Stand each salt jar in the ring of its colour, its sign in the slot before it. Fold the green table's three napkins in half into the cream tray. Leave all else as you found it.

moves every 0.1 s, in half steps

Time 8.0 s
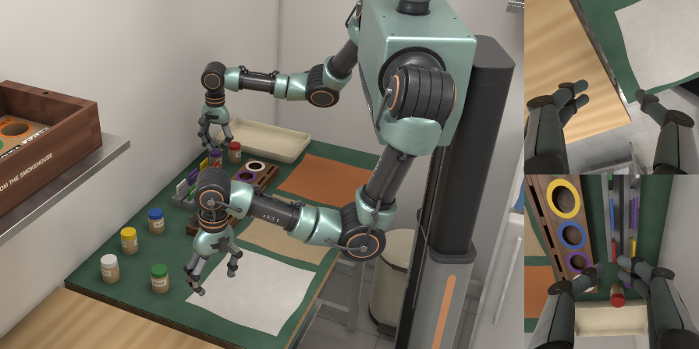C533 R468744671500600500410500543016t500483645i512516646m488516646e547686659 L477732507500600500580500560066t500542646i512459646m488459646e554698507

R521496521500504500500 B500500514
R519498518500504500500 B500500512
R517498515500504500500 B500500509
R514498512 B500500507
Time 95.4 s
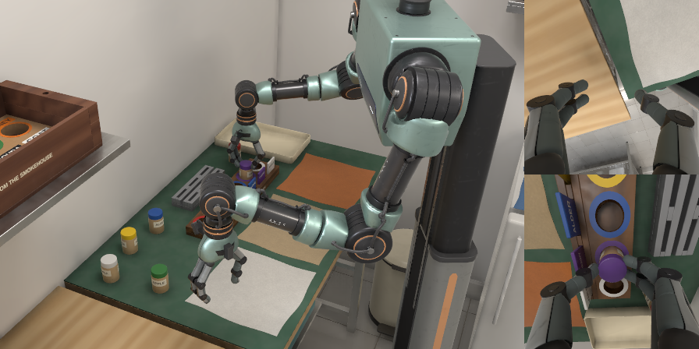C533 R491757669500600500409500542031t500475645i512523646m488524646e570684668 L480732502500600500577500563066t500542646i512459646m488459646e556698505

Rt500499500i500499500m500499500
Rt500499500i500501500m500501500
Rt500498500i500503500m500503500
Rt500497500i500504500m500504500
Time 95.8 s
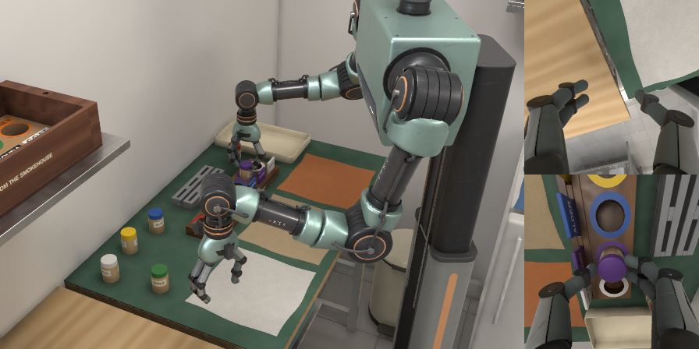C533 R491757669500600500409500542036t500473645i512525647m488526647e570684668 L480732502500600500577500563066t500542646i512459646m488459646e556698505

Rt500493500i500508500m500507500
hold
Rt500496500
hold
hold
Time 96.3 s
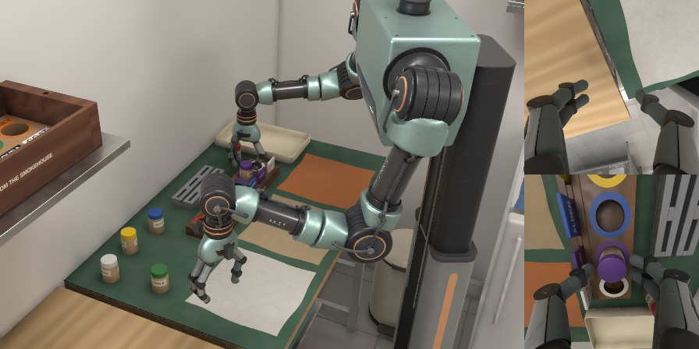C533 R491757669500600500409500542049t500466645i512533647m488532647e570685668 L480732502500600500577500563066t500542646i512459646m488459646e556698505

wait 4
R502494499
R502488499
R502478499
R502468499
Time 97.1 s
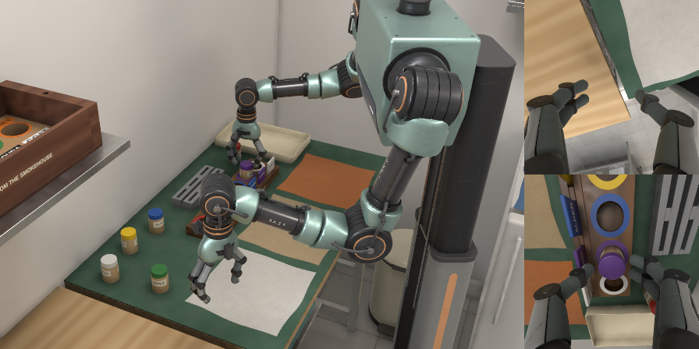C533 R491755669500600500409500542049t500466645i512533647m488533647e570684669 L480732502500600500577500563066t500542646i512459646m488459646e556698505

R502466499
R502470499
R502482499
R502490499
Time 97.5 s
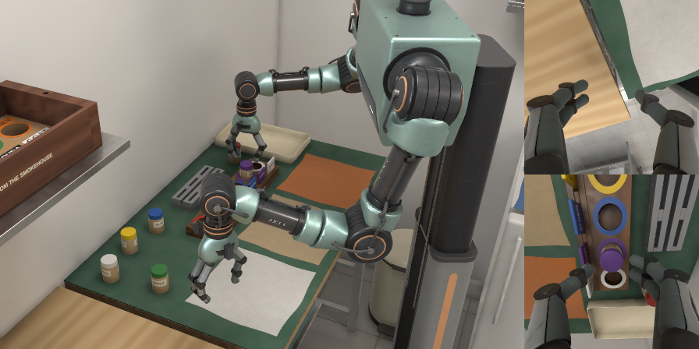C533 R491750669500600500409500542049t500466645i512533647m488533647e570681672 L480732502500600500577500563066t500542646i512459646m488459646e556698505

hold
hold
hold
R499498508t500496500i500504500m500504500
R494498522
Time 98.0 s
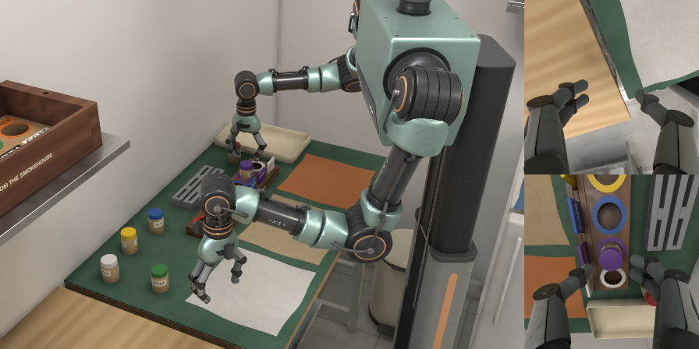C533 R491750670500600500409500542053t500464645i512535647m488534647e570681673 L480732502500600500577500563066t500542646i512459646m488459646e556698505

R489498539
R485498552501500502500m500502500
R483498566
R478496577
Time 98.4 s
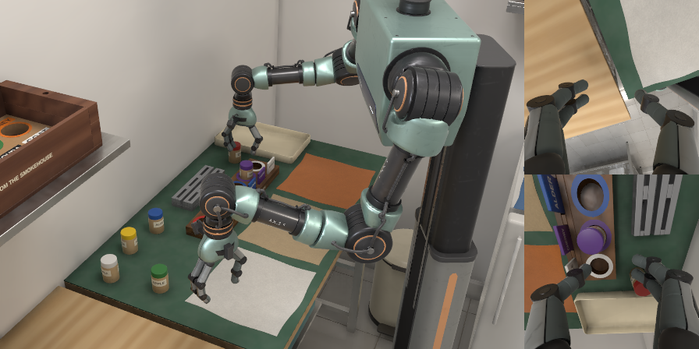C533 R487750682500600500409500542057t500462645i512537647m488537647e566678676 L480732502500600500577500563066t500542646i512459646m488459646e556698505

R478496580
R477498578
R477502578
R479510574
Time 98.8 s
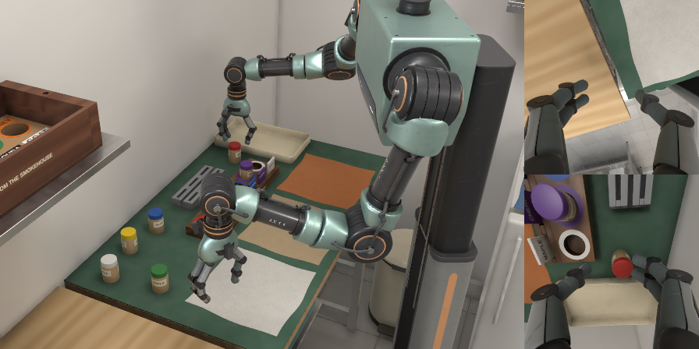C533 R483750697500600500409500542057t500462645i512537647m488537647e559675678 L480732502500600500577500563066t500542646i512459646m488459646e556698505

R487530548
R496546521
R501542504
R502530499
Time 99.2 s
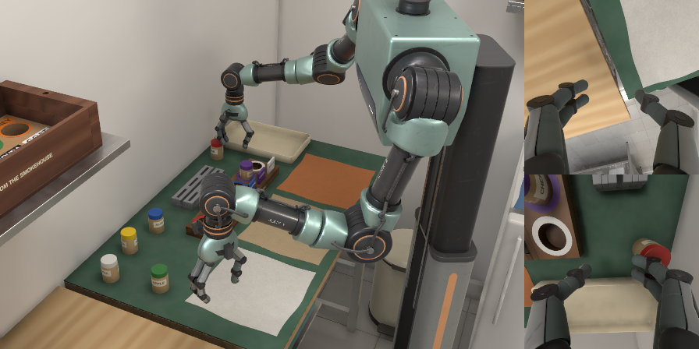C533 R481758704500600500409500542057t500462645i512537647m488537647e552676675 L480732502500600500577500563066t500542646i512459646m488459646e556698505

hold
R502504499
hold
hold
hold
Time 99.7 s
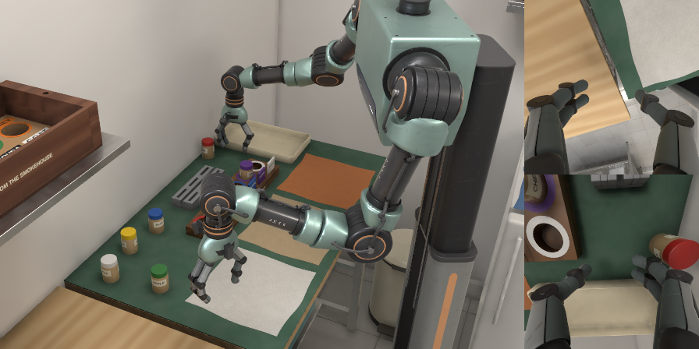C533 R481760704500600500409500542057t500462645i512537647m488537647e551677673 L480732502500600500577500563066t500542646i512459646m488459646e556698505

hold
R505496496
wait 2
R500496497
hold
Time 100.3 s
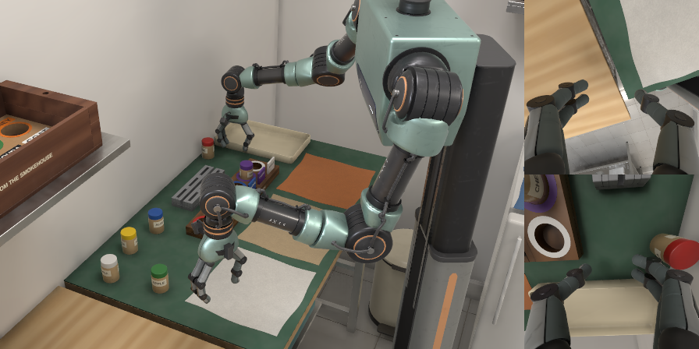C533 R481760704500600500409500542057t500462645i512537647m488537647e551677674 L480732502500600500577500563066t500542646i512459646m488459646e556698505

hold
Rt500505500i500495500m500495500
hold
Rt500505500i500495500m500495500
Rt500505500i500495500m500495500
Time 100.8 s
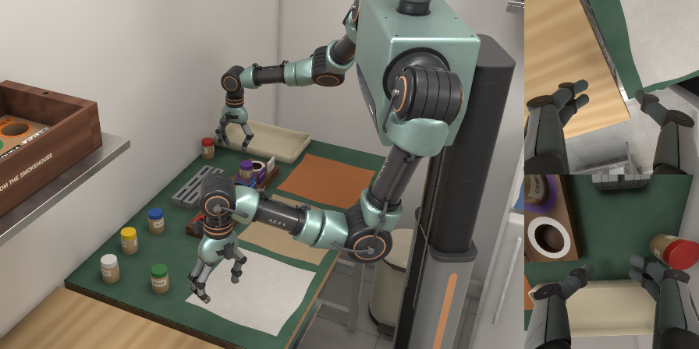C533 R481760704500600500409500542048t500467645i512532647m488532647e551677674 L480732502500600500577500563066t500542646i512459646m488459646e556698505

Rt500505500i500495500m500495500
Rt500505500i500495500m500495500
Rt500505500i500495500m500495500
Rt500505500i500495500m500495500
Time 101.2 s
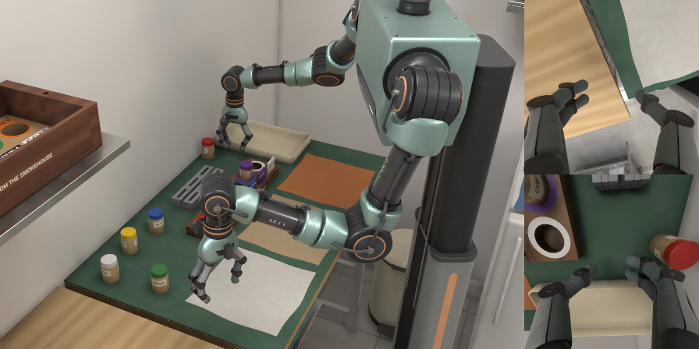C533 R481760704500600500409500542037t500473645i512527647m488527647e551677674 L480732502500600500577500563066t500542646i512459646m488459646e556698505

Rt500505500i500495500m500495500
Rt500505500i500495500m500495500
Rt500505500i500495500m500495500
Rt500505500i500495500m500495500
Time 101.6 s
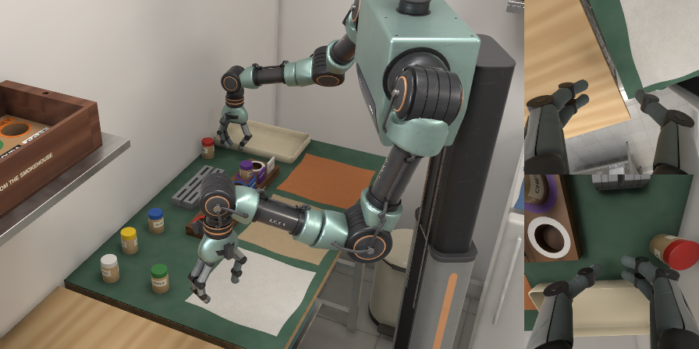C533 R481760704500600500409500542026t500478645i512522647m488522647e551677674 L480732502500600500577500563066t500542646i512459646m488459646e556698505

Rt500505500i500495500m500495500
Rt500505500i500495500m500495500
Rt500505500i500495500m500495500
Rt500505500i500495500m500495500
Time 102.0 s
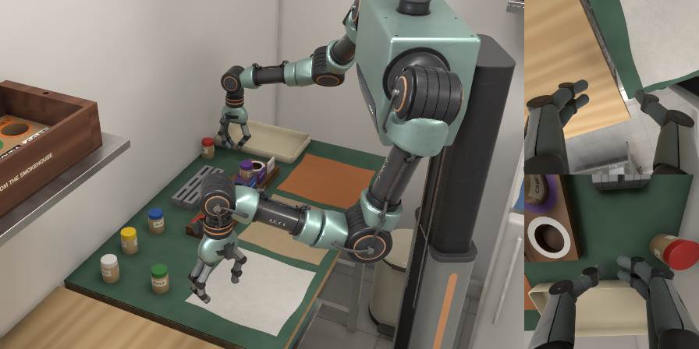C533 R481760704500600500409500542013t500485645i512515647m488515647e551677674 L480732502500600500577500563066t500542646i512459646m488459646e556698505

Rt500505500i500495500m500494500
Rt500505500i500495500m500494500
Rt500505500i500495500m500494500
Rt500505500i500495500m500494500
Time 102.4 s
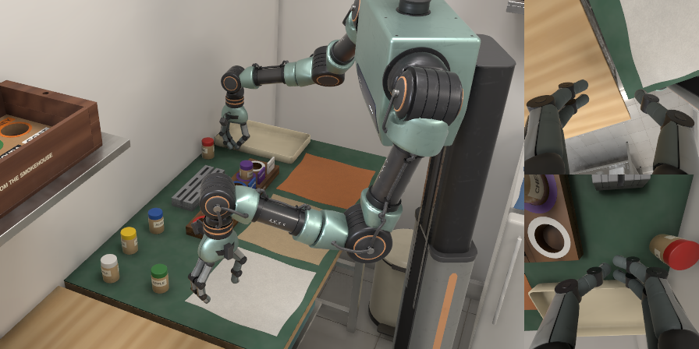C533 R481760704500600500409500542001t500491645i512509647m488509647e551677674 L480732502500600500577500563066t500542646i512459646m488459646e556698505

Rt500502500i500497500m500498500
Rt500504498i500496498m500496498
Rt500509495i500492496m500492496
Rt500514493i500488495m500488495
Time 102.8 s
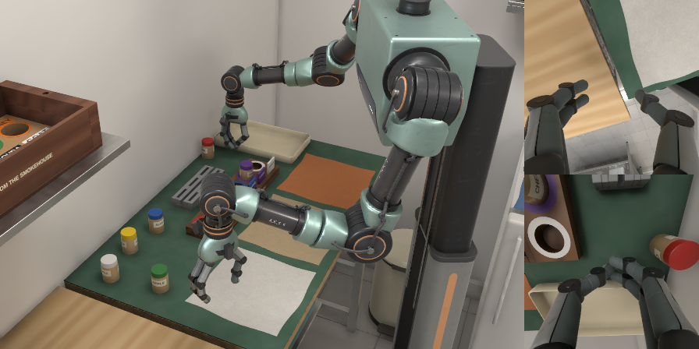C533 R481760704500600500409500542000t500496644i512504645m488504646e551677674 L480732502500600500577500563066t500542646i512459646m488459646e556698505

Rt500511495i500491497m500491496
R503496498t500506497i500496498m500495498
R502492499t500490501i500511501m500511501
R502488499503494500500t500477502i500525501m500525501
R500484497504484502500t500472502i500530501m500530501
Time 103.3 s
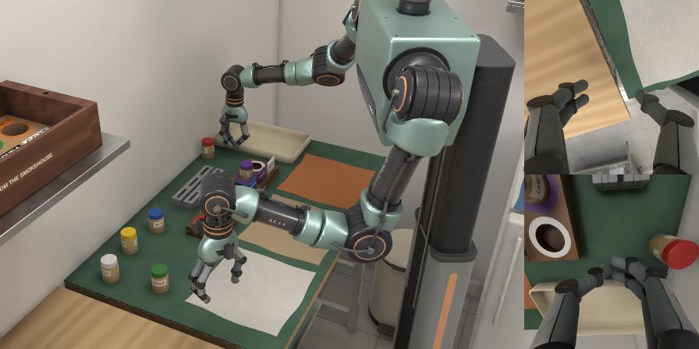C533 R481759704500600501409499541007t500488645i512513646m488512646e551677674 L480732502500600500577500563066t500542646i512459646m488459646e556698505

R500480497507474502500t500474501m500525501
R500478497507468502500i500514500m500514500
R500478497507464502500
R500480497507464502500
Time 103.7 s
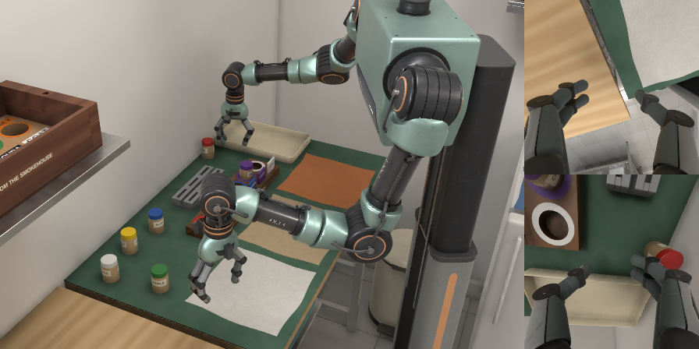C533 R480756703497600505402497521056t500463646i512536647m488536647e555676676 L480732502500600500577500563066t500542646i512459646m488459646e556698505

R499478498508464504500
R496478498508464504500
R494480499508464504500
R490484500510464503500
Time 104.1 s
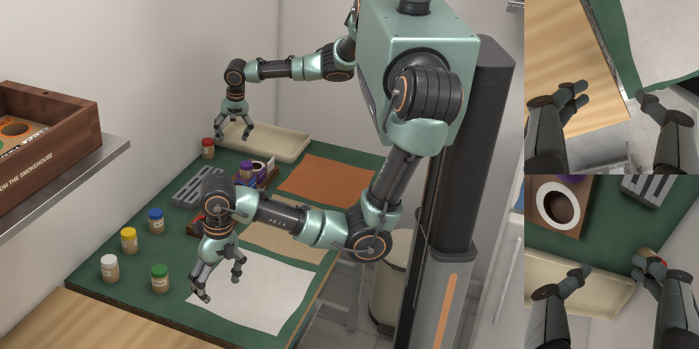C533 R479752704493599509400494495057t500462646i512537647m488537647e558675678 L480732502500600500577500563066t500542646i512459646m488459646e556698505

R488488501510462503500
R486490501508464504500
R485492504508464504500
R485494504508464504500
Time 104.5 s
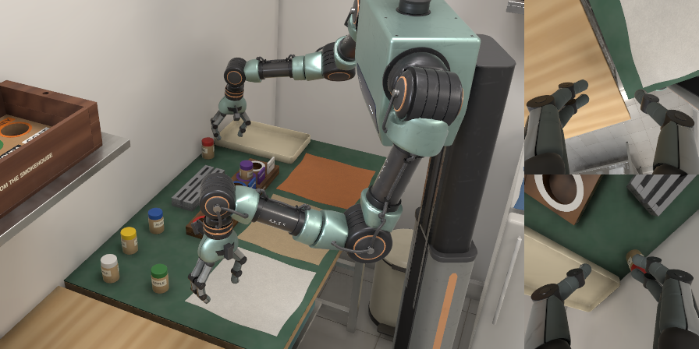C533 R476750704488598513405493469058t500462646i512537647m488537647e558675678 L480732502500600500577500563066t500542646i512459646m488459646e556698505

R485498504507464502500
R484498502507464502500
R484498502508464504500
R484498502508464504500
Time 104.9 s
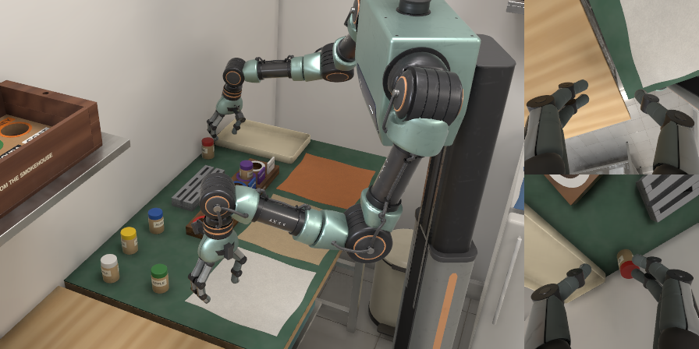C533 R472750706483597514417493445058t500462646i512537647m488537647e557675677 L480732502500600500577500563066t500542646i512459646m488459646e556698505

R485500504510464503500
R485498504508464504500
R485498504508464504500
R484498505508464504500
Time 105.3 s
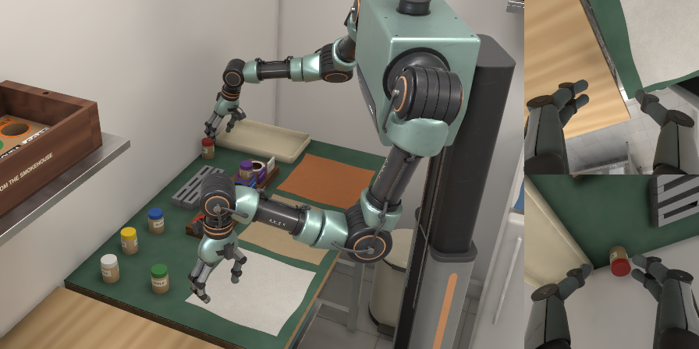C533 R468751707477596515434496425058t500462646i512537647m488537647e557676677 L480732502500600500577500563066t500542646i512459646m488459646e556698505

R484498502508464504500
R484498502508464504500
R485498504508470504500
R485498504506480501500
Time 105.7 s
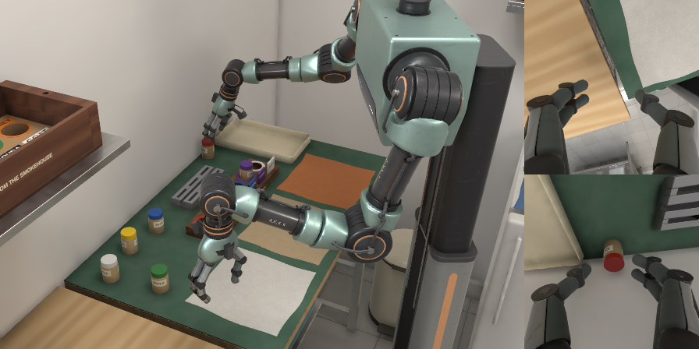C533 R464751708471595514454499411058t500462646i512537647m488537647e555676676 L480732502500600500577500563066t500542646i512459646m488459646e556698505

R485498504503490500500
R482496503
R487498503
R490498500
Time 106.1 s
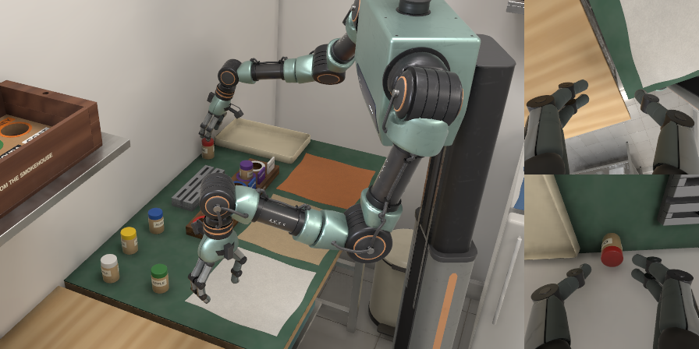C533 R461751709470595513458500409058t500462646i512537647m488537647e551676674 L480732502500600500577500563066t500542646i512459646m488459646e556698505

R497498500
R500496500
hold
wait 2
R502500499
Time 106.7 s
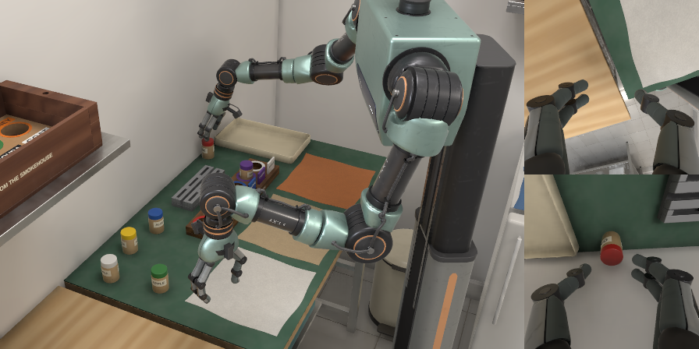C533 R460751709470595513458500409058t500462646i512537647m488537647e550676674 L480732502500600500577500563066t500542646i512459646m488459646e556698505

R502506499
R499512498
R499518498
R497522500
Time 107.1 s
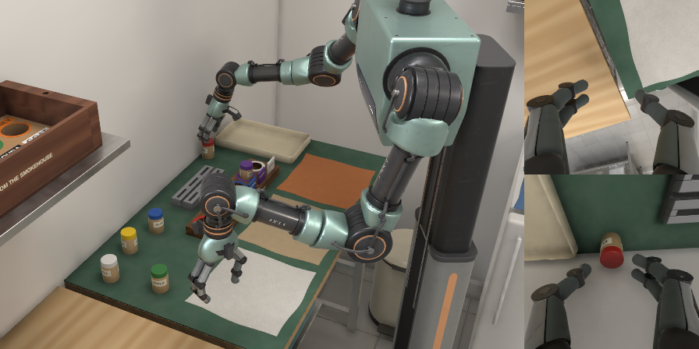C533 R460754709470595513458500409058t500462646i512537647m488537647e548677673 L480732502500600500577500563066t500542646i512459646m488459646e556698505

R497524500
R497522500
R497520500
R500514500
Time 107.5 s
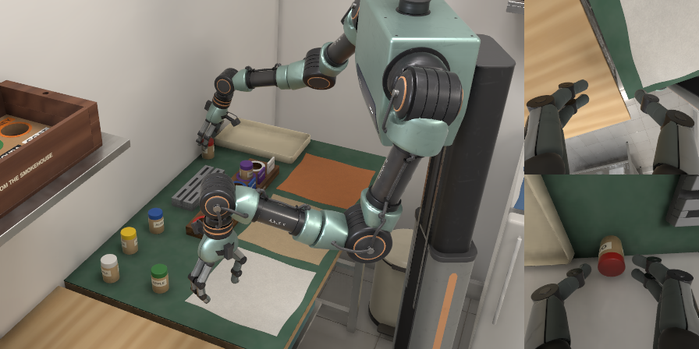C533 R459759710470595513458500409058t500462646i512537647m488537647e544678670 L480732502500600500577500563066t500542646i512459646m488459646e556698505

R500508500
hold
hold
hold
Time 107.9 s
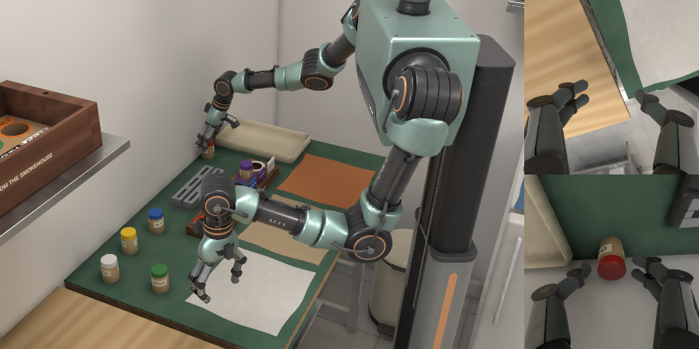C533 R458761710470595513458500409058t500462646i512537647m488537647e543678669 L480732502500600500577500563066t500542646i512459646m488459646e556698505

hold
Rt500504500i500496500m500496500
Rt500505500i500495500m500495500
Rt500505500i500495500m500495500
Rt500505500i500495500m500494500
Rt500505500i500495500m500494500
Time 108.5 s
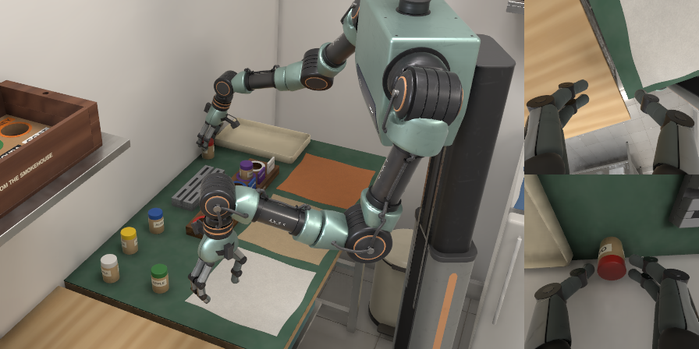C533 R458761710470595513458500409048t500467646i512532647m488532647e543678669 L480732502500600500577500563066t500542646i512459646m488459646e556698505

Rt500506500i500495500m500494500
Rt500506500i500495500m500494500
Rt500506500i500495500m500494500
Rt500501500i500495500m500494500
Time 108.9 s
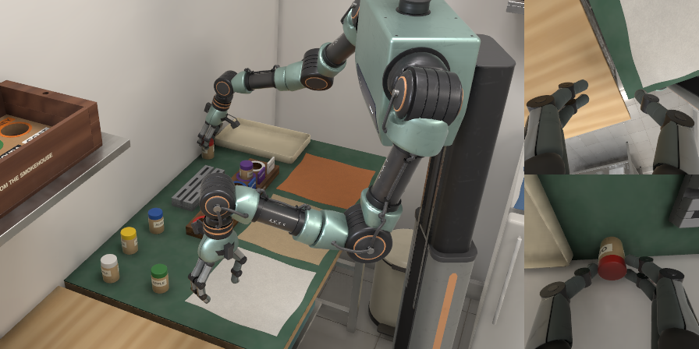C533 R458761710470595513458500409035t500473646i512525647m488525647e543678669 L480732502500600500577500563066t500542646i512459646m488459646e556698505

Rt500502499i500499500m500498499
Rt500509498i500495499m500494498
Rt500516495i500492497m500490497
Rt500519494i500488496m500487496
Rm500486496
Ri500487496
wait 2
R503488498
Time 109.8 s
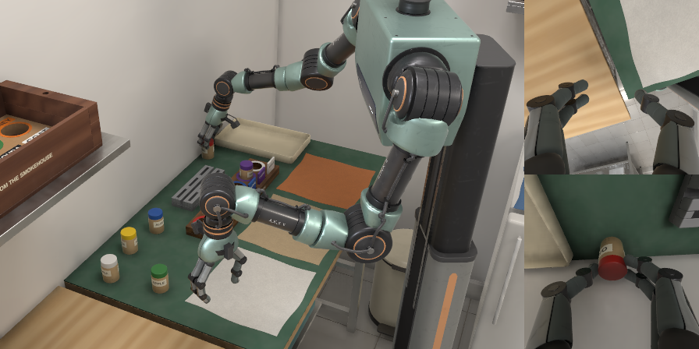C533 R458761710470595513458500409032t500475646i512524646m488524647e543678669 L480732502500600500577500563066t500542646i512459646m488459646e556698505

R506476498
R510460497
R512448493
R515440481
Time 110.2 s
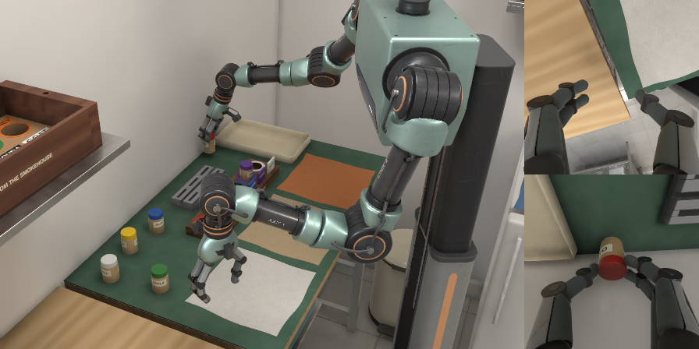C533 R460754709470595514458500409032t500475646i512524646m488524647e548677672 L480732502500600500577500563066t500542646i512459646m488459646e556698505

R514442466500498500500
R514460446500494500500
R509480430500490500500
R507494424500488500500
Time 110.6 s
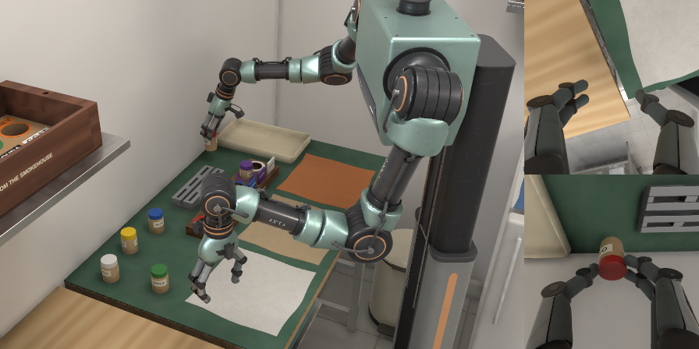C533 R462747698470594513462500407032t500475646i512524646m488524647e556677675 L480732502500600500577500563066t500542646i512459646m488459646e556698505

R506496422500486500500
R506496422500484500500
R507498424500484500500
R507498424500484500500
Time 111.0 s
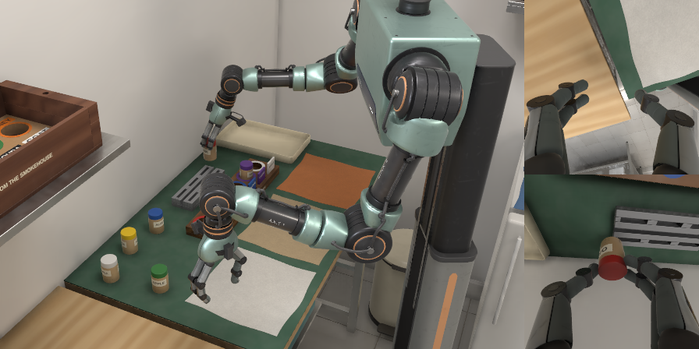C533 R462747682469594510472500404032t500475646i512524646m488524647e560681671 L480732502500600500577500563066t500542646i512459646m488459646e556698505

R507496424498484501500
R506496422498484501500
R504496424500486500500
R505498421500484500500
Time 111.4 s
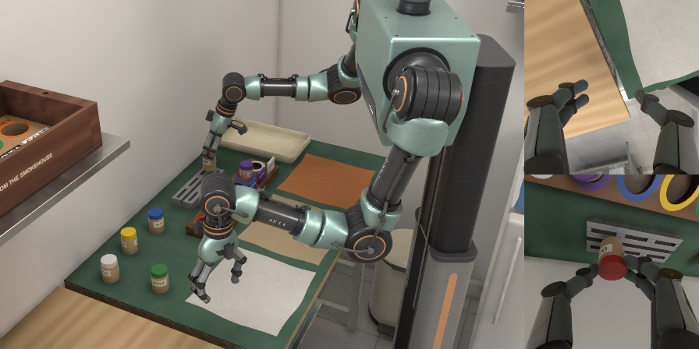C533 R463746667467594506483500401032t500475646i512524646m488524647e562686665 L480732502500600500577500563066t500542646i512459646m488459646e556698505

R504496424500484500500
R506498425499484498500
R503498425500486500500
R503498425500486500500
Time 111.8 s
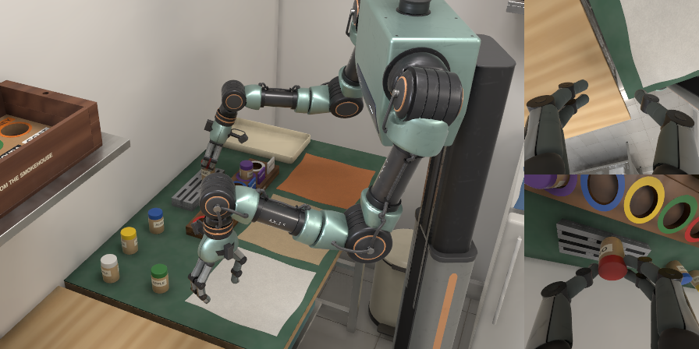C533 R463747651467594502494500400032t500475646i512524646m488524647e562692655 L480732502500600500577500563066t500542646i512459646m488459646e556698505

R503498425500484500500
R502496423500484500500
R503496425500484500500
R502498423500484500500
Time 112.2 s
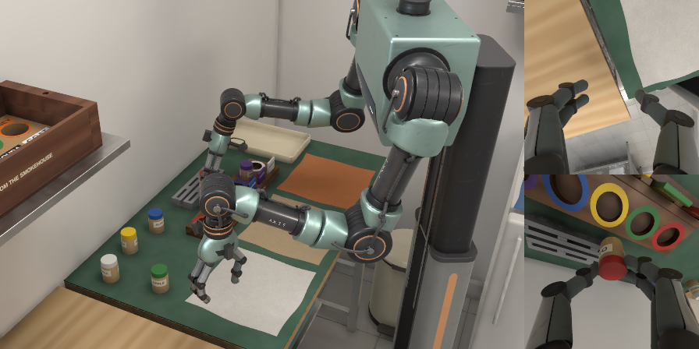C533 R463747636467595499505500400032t500475646i512524646m488524647e562697642 L480732502500600500577500563066t500542646i512459646m488459646e556698505

R503498425500486500500
R503498425498486501500
R503498425498488501500
R503498425
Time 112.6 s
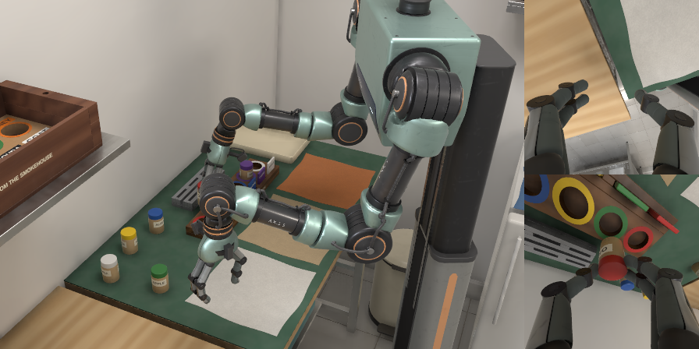C533 R463747622467594495514500401032t500475646i512524646m488524647e561699628 L480732502500600500577500563066t500542646i512459646m488459646e556698505

R501498426500498500500
R502506433
R504514449
R505518471
